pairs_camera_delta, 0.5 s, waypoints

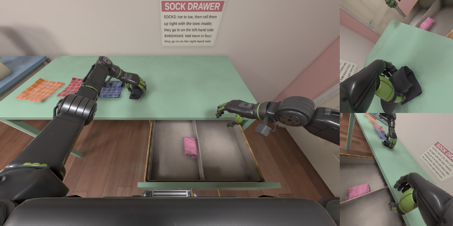R 242 31 505, -10 52 85, -62 -70 36, 42, tips 15 18 125, 21 76 125, 4 75 125, -13 76 122, -27 78 109. L -206 -141 721, 8 43 90, -100 2 8, 64, tips 15 -8 125, 21 -87 126, 4 -88 126, -13 -86 122, -28 -86 109. Base. Head 0 52. Camera 694, 0 -61 -79

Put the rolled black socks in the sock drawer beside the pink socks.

R: position x=+0 y=+0 z=+0 grip=+1 thumb thumb_x=+0 thumb_y=-1 thumb_z=+0 index index_x=+0 index_y=+0 index_z=+0 middle middle_x=+0 middle_y=+0 middle_z=+0 ring ring_x=+0 ring_y=+1 ring_z=+0 little little_x=+0 little_y=+1 little_z=+0 | L: position x=+3 y=+0 z=+0 rotation rx=-0.1 ry=+1.0 rz=-0.8 grip=-17 thumb thumb_x=+0 thumb_y=-11 thumb_z=+0 index index_x=+0 index_y=+9 index_z=+0 middle middle_x=+0 middle_y=+10 middle_z=+0 ring ring_x=+0 ring_y=+10 ring_z=+0 little little_x=+0 little_y=+10 little_z=+0 | base forward=+0 left=+0 turn_left=+0.0
